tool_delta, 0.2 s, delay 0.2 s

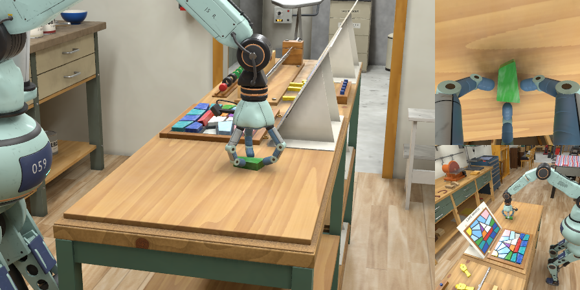R 81 496 1445, 0 100 0, 79 0 61, 47, tips 0 -32 133, 27 16 132, -27 15 132. Base. Camera 519, 0 30 95, 100 0 0

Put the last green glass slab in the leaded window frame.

R500500500500500500491t500504500i496497500m504498500
